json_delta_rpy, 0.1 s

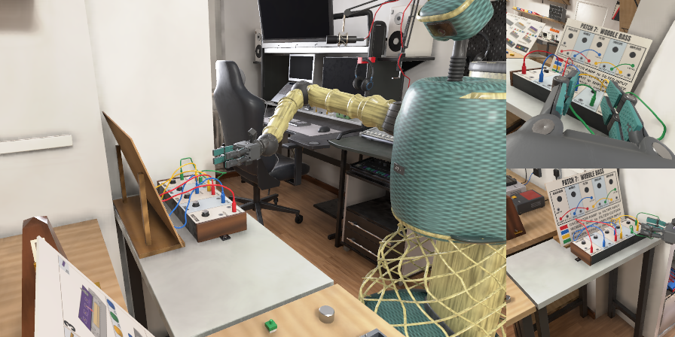R 764 -137 127, 78 63 0, 63 -78 0, 50. Base. Camera 846 1029 471, -15 -94 -31, -99 16 -1

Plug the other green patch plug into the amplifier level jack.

{"arm": {"position": {"x": -0.6, "y": 0.1, "z": 0.2}}}
